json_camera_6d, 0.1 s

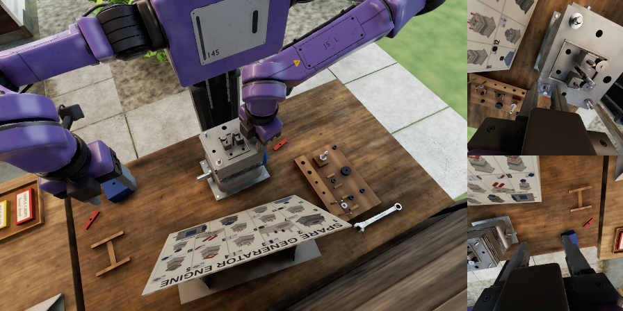R -235 66 442, 4 46 89, -91 39 -16, 60. L 63 -33 597, 4 46 89, -58 -71 39, 25. Base. Camera 1539, -4 -46 -89
{"right": {"position": [-0.235, 0.066, 0.442], "rotation": [0.415, 0.802, -0.430, -0.909, 0.385, -0.160], "gripper": 0.060}, "left": {"position": [0.063, -0.033, 0.597], "rotation": [-0.813, 0.532, -0.237, -0.581, -0.713, 0.393], "gripper": 0.025}, "base": [0.000, 0.000, 0.000]}

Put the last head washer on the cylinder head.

{"right": {"position": [-0.235, 0.066, 0.442], "rotation": [0.416, 0.801, -0.430, -0.909, 0.385, -0.160], "gripper": 0.060}, "left": {"position": [0.068, -0.044, 0.579], "rotation": [-0.797, 0.551, -0.247, -0.602, -0.698, 0.387], "gripper": 0.025}, "base": [0.000, 0.000, 0.000]}
